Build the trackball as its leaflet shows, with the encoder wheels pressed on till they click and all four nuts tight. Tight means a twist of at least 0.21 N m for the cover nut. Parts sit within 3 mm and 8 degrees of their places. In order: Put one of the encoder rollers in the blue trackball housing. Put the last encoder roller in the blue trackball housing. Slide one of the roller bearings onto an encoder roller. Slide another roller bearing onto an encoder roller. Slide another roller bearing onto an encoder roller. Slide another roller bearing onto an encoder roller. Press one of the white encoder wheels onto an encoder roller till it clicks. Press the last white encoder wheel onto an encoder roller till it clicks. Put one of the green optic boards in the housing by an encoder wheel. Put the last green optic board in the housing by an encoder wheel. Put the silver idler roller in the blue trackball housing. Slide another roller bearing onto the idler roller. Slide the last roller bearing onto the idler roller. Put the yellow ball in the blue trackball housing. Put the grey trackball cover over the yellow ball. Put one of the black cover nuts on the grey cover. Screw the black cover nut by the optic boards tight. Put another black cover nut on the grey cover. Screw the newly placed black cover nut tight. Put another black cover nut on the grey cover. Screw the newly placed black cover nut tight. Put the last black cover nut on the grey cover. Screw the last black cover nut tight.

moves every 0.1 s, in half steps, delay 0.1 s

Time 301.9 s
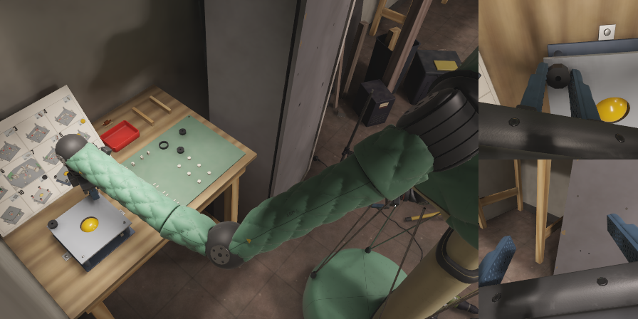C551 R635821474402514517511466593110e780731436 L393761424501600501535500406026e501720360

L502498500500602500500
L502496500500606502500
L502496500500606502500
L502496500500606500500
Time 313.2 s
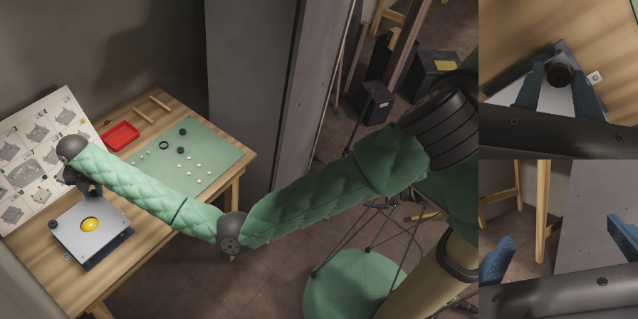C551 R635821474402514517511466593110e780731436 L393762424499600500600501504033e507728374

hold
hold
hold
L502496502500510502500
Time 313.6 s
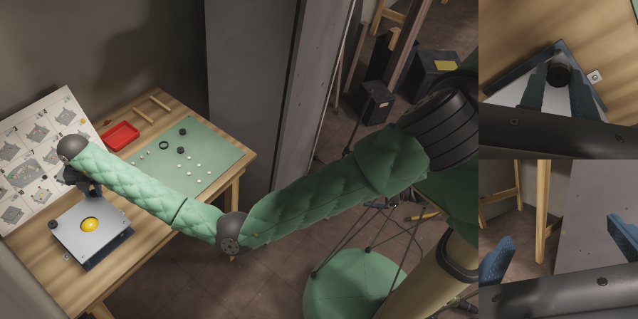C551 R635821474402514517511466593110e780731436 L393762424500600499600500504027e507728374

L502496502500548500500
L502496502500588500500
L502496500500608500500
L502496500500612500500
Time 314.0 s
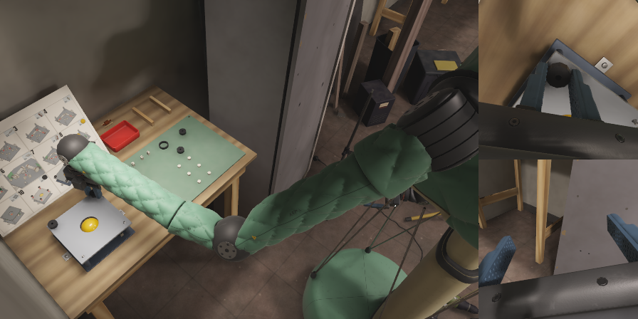C551 R635821474402514516511466593110e780731436 L393762424499600500592501462027e505726369

L504496500498614500500
L504496500498614500500e475462455
L504496502498612500500
L504496500498614500500
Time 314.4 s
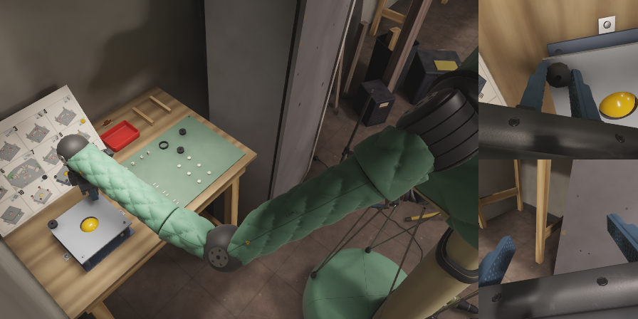C551 R635821474402514517511466593110e780731436 L393762424499600500534500406027e501720359

L504496500498614500500
L504496500496614500500
L504496500496612500500
L504496500496614500500
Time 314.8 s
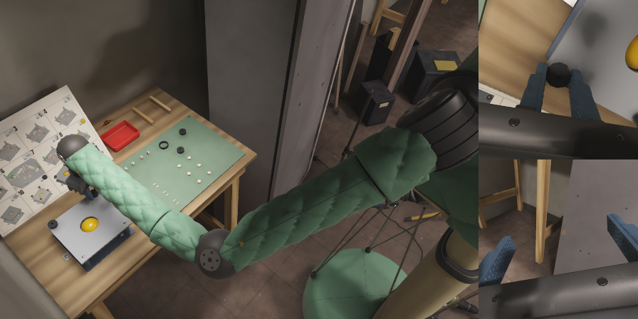C551 R635821474402514517511466593110e780731436 L393762424499600500444500417027e496711350

L504496498496614500500
L504496498498614500500
L504496498498612500500
L504496498498612502500
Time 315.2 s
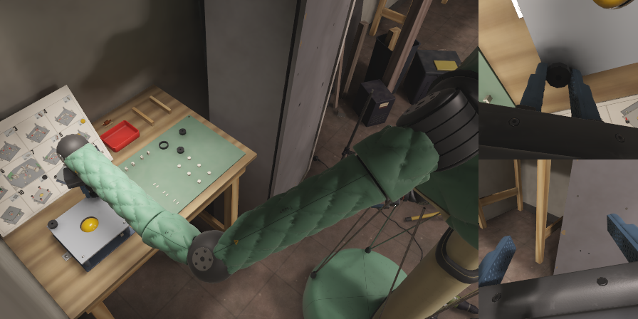C551 R635821474402514517511466593110e780731436 L393762424499600500401500487027e493704346

L502496498498612502500
L502496498498614502500
L502496498498612502500
L502496498498612502500
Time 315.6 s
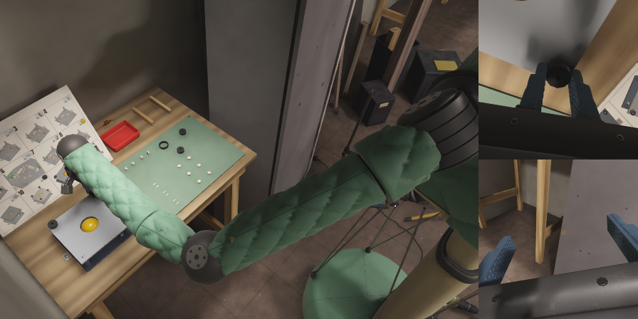C551 R635821474402514517511466593110e780731436 L393762424500600501423499564027e490698343

L500496498498614502500
L500496498498604502500
L500496498498568502500
L500496498498526502500
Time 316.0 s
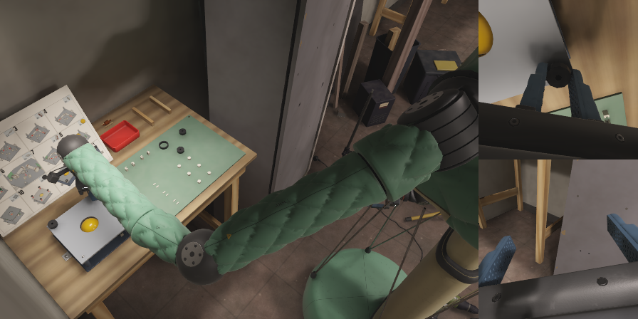C551 R635821474402514517511466593110e780731436 L394762424500600500483500598027e489694342

hold
hold
L500496498498498502510
L500496498498498502506
hold
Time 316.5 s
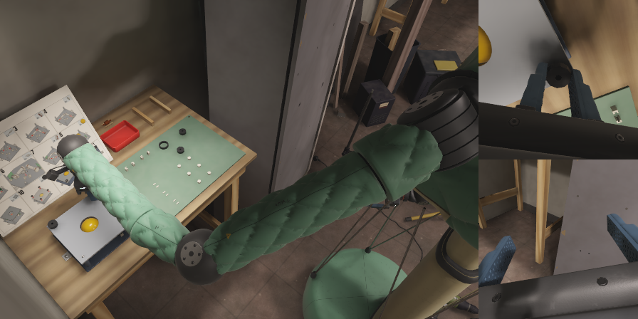C551 R635821474402514517511466593110e780731436 L393762424500600500485500599029e489694341

hold
L502492502500474502500
L504492502500430502500
L504496500500400500500
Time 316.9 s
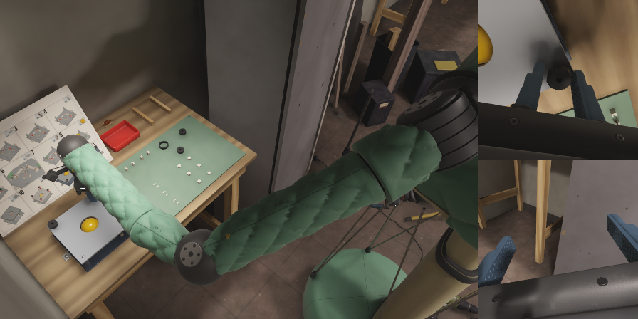C551 R635821474402514517511466593110e780731436 L393762424499600500471500596033e489695342

L504496500502388500500
L502496500502386500500
L502496500500388502500
L504498500500386500500
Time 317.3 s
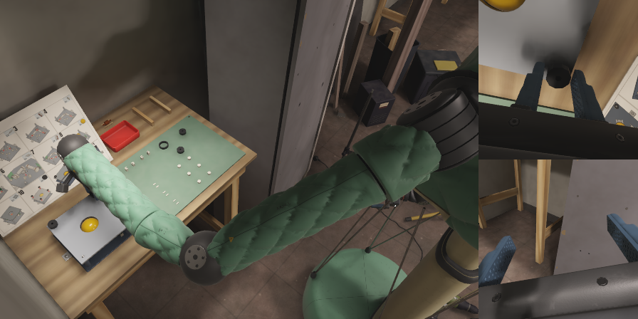C551 R635821474402514517511466593110e780731436 L393762424499600500411499545033e491701344

L504496500500386500500
L502496500500386500500
L502496500500384502500
L504496500500388502500
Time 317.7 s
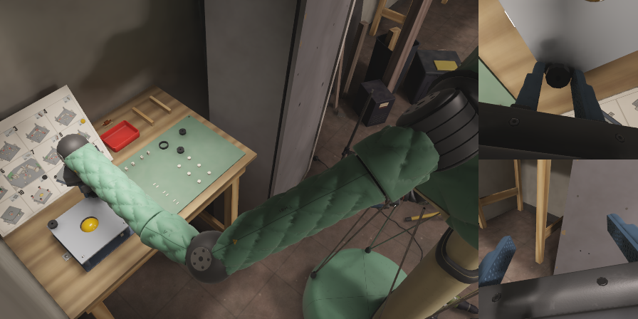C551 R635821474402514517511466593110e780731436 L393762424499600500404499473033e493705347

L504494500502386502500
L502496500502386500500
L502498500500390500500
L502496500500388500500
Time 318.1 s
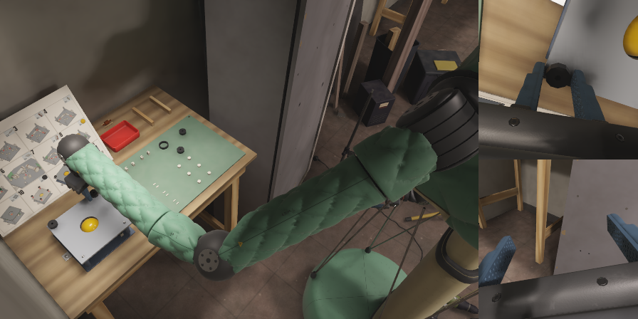C551 R635821474402514517511466593110e780731436 L393762424499600500456500410033e497712351

L504496500500386502500
L504496500500386502500
L504496502500388500500
L502494500502388500500e513526543
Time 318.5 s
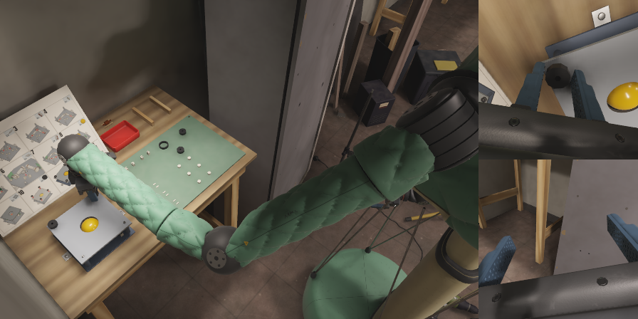C551 R635821474402514517511466593110e780731436 L393762424499600500546500411033e502721361

L502496500500388502500
L502496500500386502500
L504496502500388500500
L502494500500414500500
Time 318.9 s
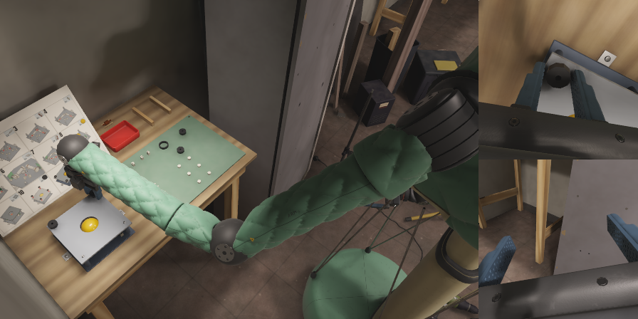C551 R635821474402514517511466593110e780731436 L393762424499600500594501465033e505726368

L502496502500458502500
hold
L504496498498500500500
L504496498498500500467
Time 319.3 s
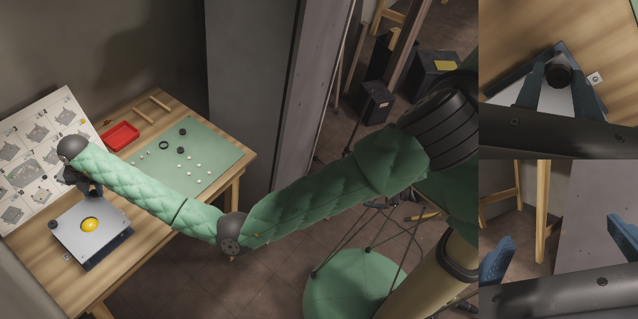C551 R635821474402514516511466593110e780731436 L393762424499600500600501504033e507729373

hold
hold
hold
L502494502500526500500
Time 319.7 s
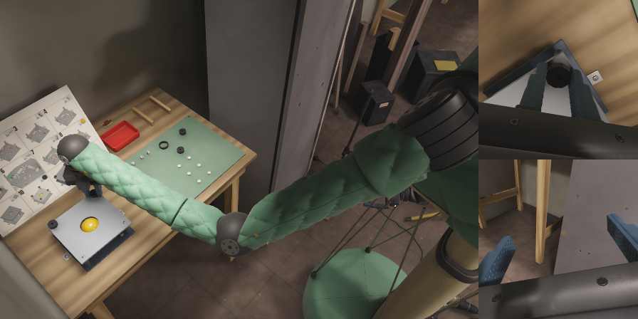C551 R635821474402514517511466593110e780731436 L393762424499600499600501504027e507729373

L502494502500570500500e482478465
L502494500500602500500
L502494500498612500500
L502494500498614500500
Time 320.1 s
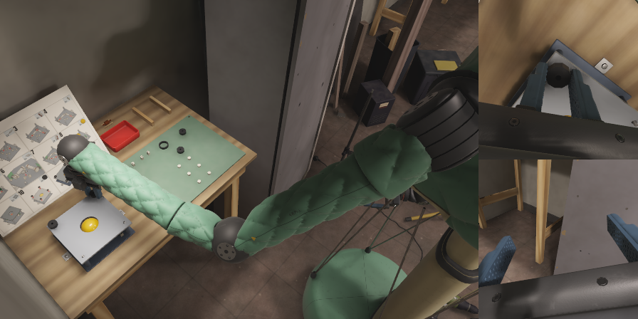C551 R635821474402514517511466593110e780731436 L393762424499600500588501452027e504724364

L504494500498612500500
L504494500498612500500
L504494500498612500500
L504494500498614500500
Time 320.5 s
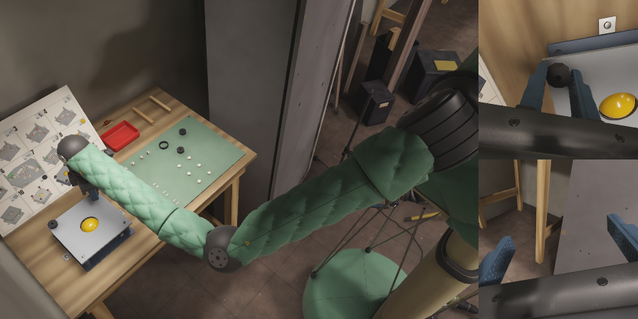C551 R635821474402514517511466593110e780731436 L393762424499600500534501406027e501719358

L504494500496614500500
L504494500496614500500
L504494500496612500500
L504494498496612500500
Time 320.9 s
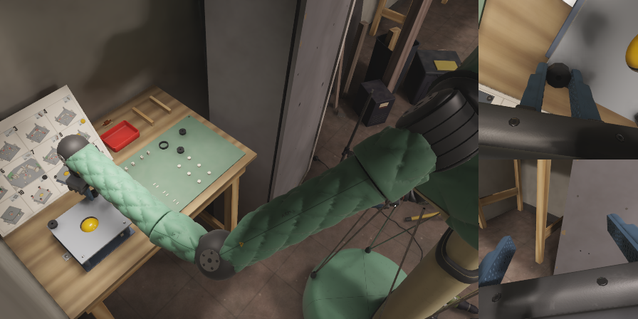C551 R635821474402514517511466593110e780731436 L393762424499600501444500417027e496710350

L504494498496614500500
L504494498496614500500
L504494498496614500500
L502494498498612500500
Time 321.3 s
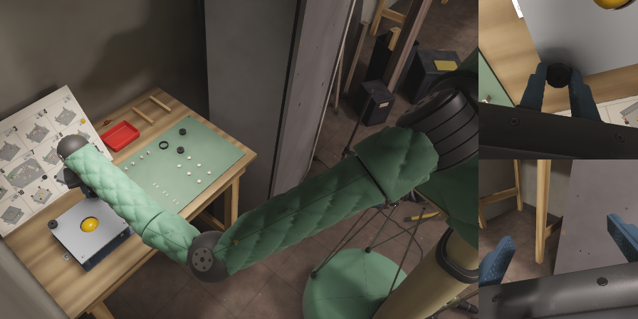C551 R635821474402514517511466593110e780731436 L393762424499600500401499486027e492703346

L502494498498614500500
L502494498498614502500
L502494498498612502500
L502494498498614500500
